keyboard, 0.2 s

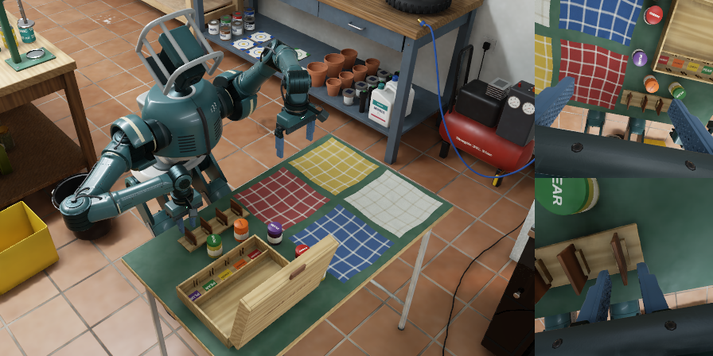R -262 1257 1223, 0 100 1, -75 1 -67, 31. L 78 952 1255, 0 100 0, -73 0 -68, 110. Base. Camera 1333, 0 65 76, 100 0 0

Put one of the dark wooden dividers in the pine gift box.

R> d1 f4 s1 q1 x9
